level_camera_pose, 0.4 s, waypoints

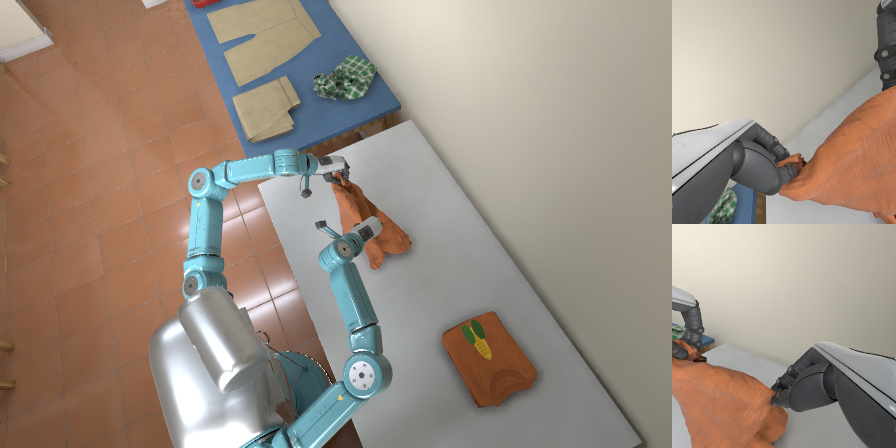R -41 1043 532, -10 85 52, 91 -14 40, 0, tips 14 42 125, 22 49 125, 5 50 125. L -115 1038 693, 14 99 7, -87 16 -47, 0, tips 18 -44 122, 20 -58 126, 4 -53 124. Base. Camera 2118, -11 88 46, 99 12 0
R490761383490585552591486540000t500500500i500500500m500500500 L471760423514599507413516453000t500500500i500500500m500500500 B500500500

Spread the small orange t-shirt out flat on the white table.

R490759383492586551591485539000t507539478i495474486m500487493 L471759423515599508413517453000t502472484i499527487m501508496
